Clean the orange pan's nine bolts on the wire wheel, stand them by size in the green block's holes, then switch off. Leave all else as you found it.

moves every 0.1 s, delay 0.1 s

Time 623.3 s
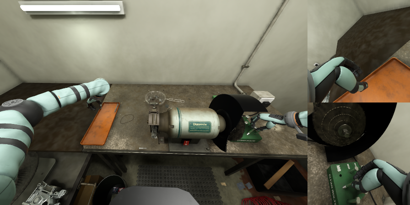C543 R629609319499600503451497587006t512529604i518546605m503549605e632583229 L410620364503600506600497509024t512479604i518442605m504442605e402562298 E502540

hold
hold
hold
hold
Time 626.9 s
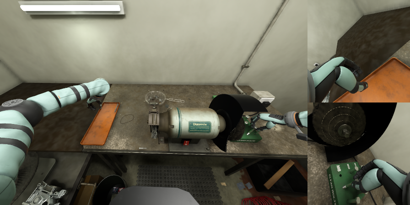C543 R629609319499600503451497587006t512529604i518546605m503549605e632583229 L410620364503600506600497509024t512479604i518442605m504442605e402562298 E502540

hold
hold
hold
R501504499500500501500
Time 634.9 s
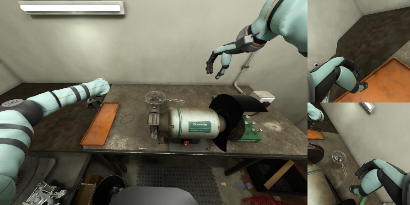C543 R556544334500600500473500596028t512519604i518560605m503560606e619538277 L410620364503600506600497509024t512479604i518442605m504442605e402562298 E502540

hold
B500500495
B502500481
L501500499 B503500464
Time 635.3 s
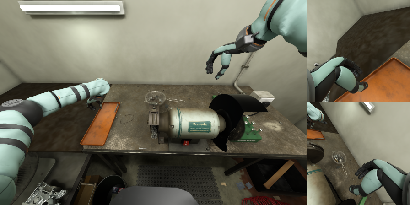C543 R557544334500600500474500596028t512519604i518560605m503560606e619538277 L411620365503600506600497509024t512479604i518442605m504442605e402562298 E502540

B504500454
B504498454
B503498466
B502499484
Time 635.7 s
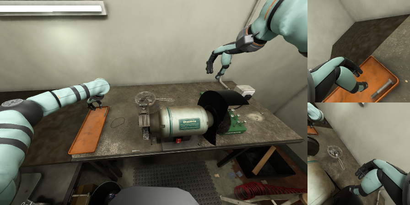C543 R559548336500600500475500597028t512519604i518560605m503560606e620542279 L413624369503600506600497507024t512479604i518442605m504442605e403566304 E502540

hold
R496499497
hold
hold
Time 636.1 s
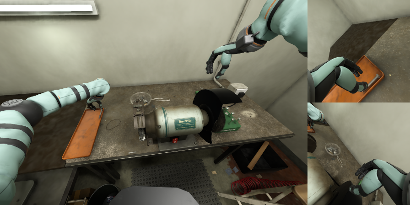C543 R554545335500600500473500596028t512519604i518560605m503560606e617539278 L408622365503600506599497510024t512479604i518442606m504442605e400563298 E502540

hold
hold
hold
hold
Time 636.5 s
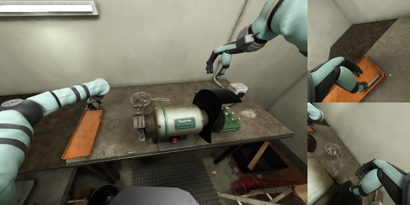C543 R554545335499600500473500596028t512519604i518560605m503560606e617539279 L408622365503600506599497510024t512479604i518442605m504442605e399563298 E502540

hold
hold
hold
hold
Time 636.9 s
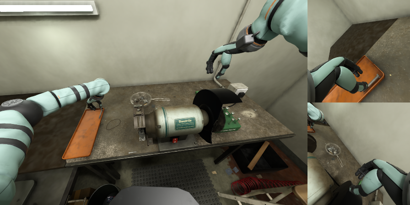C543 R554546335499600500473500596028t512519604i518560605m503560606e617539278 L408622365503600506599497509024t512479604i518442605m504442605e399563298 E502540

hold
hold
hold
hold
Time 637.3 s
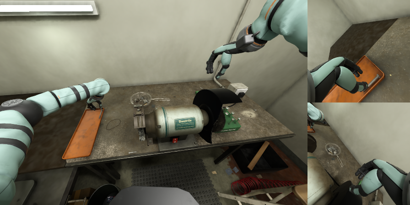C543 R554545335499600500473500596028t512519604i518560605m503560606e617539278 L408622365503600506599497509024t512479604i518442605m504442605e399563298 E502540

hold
hold
hold
hold
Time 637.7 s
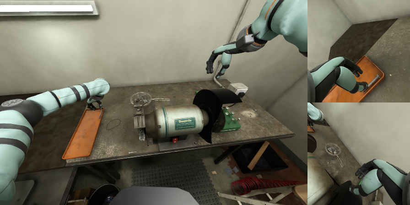C543 R554545335499600500473500596028t512519604i518560605m503560606e617539279 L408622365503600506599497509024t512479604i518442605m504442605e400563298 E502540

hold
hold
hold
hold
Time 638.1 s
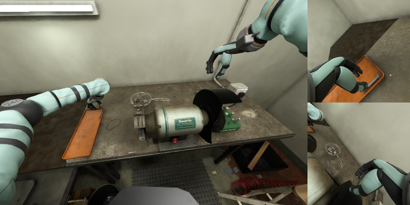C543 R554545335499600500473500596028t512519604i518560605m503560606e617539279 L408622365503600506599497509024t512479604i518442605m504442605e400563298 E502540

hold
hold
hold
hold
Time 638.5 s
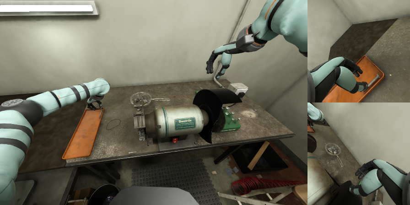C543 R554545335499600500473500596028t512519604i518560605m503560606e617539279 L408622365503600506599497509024t512479604i518442605m504442605e400563298 E502540

hold
hold
hold
hold
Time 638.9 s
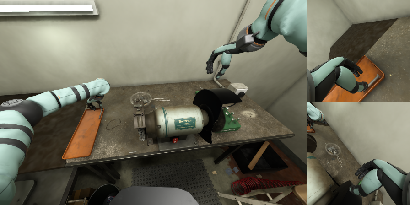C543 R554545335499600500473500596028t512519604i518560605m503560606e617539279 L408622365503600506599497509024t512479604i518442605m504442605e400563298 E502540

hold
hold
hold
hold
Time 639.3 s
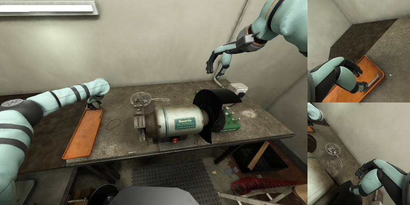C543 R554545335499600500473500596028t512519604i518560605m503560606e617539279 L408622365503600506599497509024t512479604i518442605m504442605e400563298 E502540

hold
hold
hold
hold
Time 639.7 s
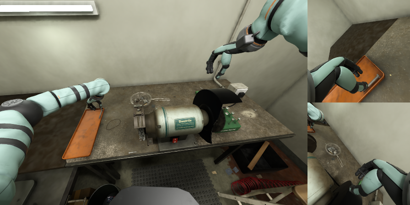C543 R554545335499600500473500596028t512519604i518560605m503560606e617539279 L408622365503600506599497509024t512479604i518442605m504442605e400563298 E502540

hold
hold
hold
hold
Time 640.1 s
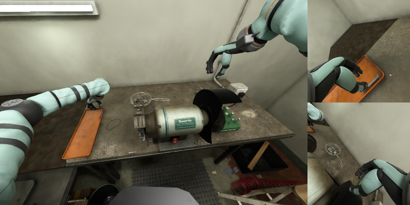C543 R554545335499600500473500596028t512519604i518560605m503560606e617539279 L408622365503600506599497509024t512479604i518442605m504442605e400563298 E502540

hold
L499502500500500501500
L498506505499500507500
L497510511499499514500e525498515
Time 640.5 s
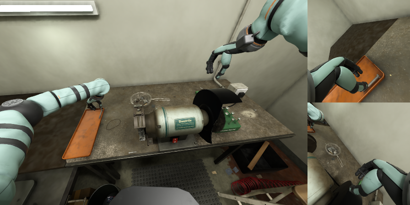C543 R554545335499600500473500596028t512519604i518560605m503560606e617539279 L408622365502600506600497509024t512479604i518442605m504442605e400563299 E502540

L496513515499499519500e536502519
L496514517499499521500e543511517
L498511511499500515500
L499509504500500507500
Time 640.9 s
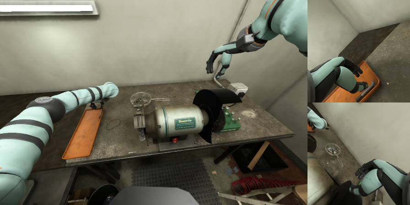C543 R554545335500600500473500596028t512519604i518560605m503560606e617539278 L406627371477597503597523511024t512479604i518442606m504442605e415567306 E502540

L498508501501500503500
L499507500
L498506500
L498506500
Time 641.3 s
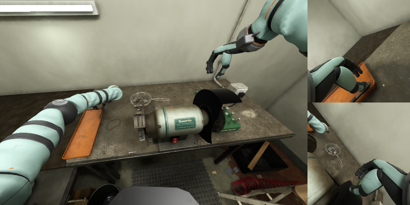C543 R554545335499600500473500596028t512519604i518560605m503560606e617539279 L405630372470595503595530511024t512479604i518442605m504442605e420571307 E502540

L497505500
L496505500
L493505500
L491504499t500501500
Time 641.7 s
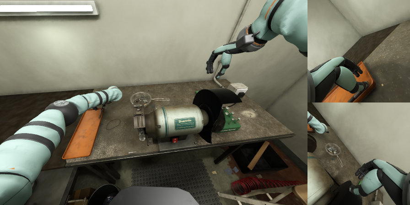C543 R555545335499600500473500596028t512519604i518560605m503560606e617539279 L404631372470595503595529511024t513479604i518442605m504442605e420572307 E502540

L490502498
L489501497
L489500497
L491498497
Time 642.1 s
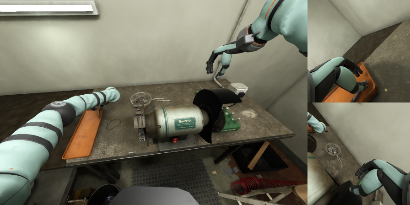C543 R554545335499600500473500596028t512519604i518560605m503560606e617539278 L400632371470595503595529511025t512479604i518442605m504442605e418572306 E502540

L495493497500500499500
L501488496500500496500
L506485491501501488500
L508484486502501481500
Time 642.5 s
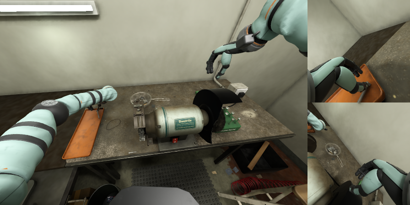C543 R554545335499600500473500596028t512519604i518560605m503560606e617539278 L399629370473596503596527510025t512479604i518442605m504442605e413569304 E502540

L508485485502501480500
L507488487501501483500
L505494493500500489500
hold
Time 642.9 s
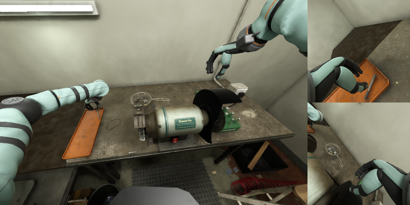C543 R555545335499600500473500596028t512519604i518560605m503560606e617539279 L404622365499600507600501509025t512479604i518442605m504442605e399561298 E502540

hold
hold
hold
hold
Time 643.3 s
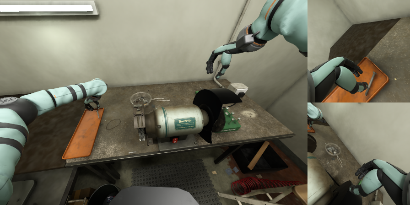C543 R554545335499600500473500596028t512519604i518560605m503560606e617539278 L404622364502600506600497509025t512479604i518442605m504442605e398560297 E502540

hold
hold
hold
hold
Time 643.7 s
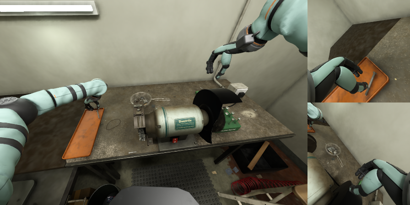C543 R554545335499600500473500596028t512519604i518560605m503560606e617539279 L404622364502600506600497509025t512479604i518442605m504442605e398560298 E502540

hold
hold
hold
hold
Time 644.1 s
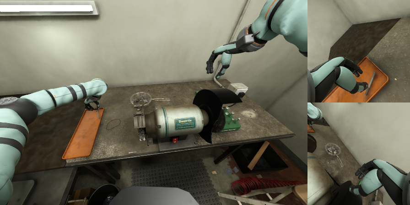C543 R554545335499600500473500596028t512519604i518560605m503560606e617539279 L404622364502600506600497509025t512479604i518442605m504442605e398560298 E502540

hold
hold
hold
hold
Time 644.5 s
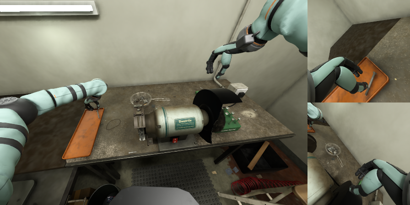C543 R554545335499600500473500596028t512519604i518560605m503560606e617539279 L404622364502600506600497509025t512479604i518442605m504442605e398560298 E502540

hold
hold
hold
hold
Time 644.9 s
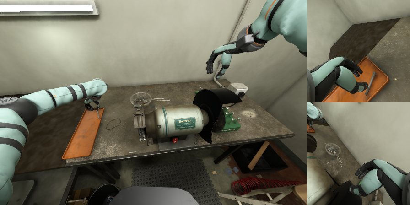C543 R554545335499600500473500596028t512519604i518560605m503560606e617539279 L404622364502600506600497509025t512479604i518442605m504442605e398560298 E502540

L499501500500503500500
L499500501500507500500
L499500503500512501500
L499500504500517501500
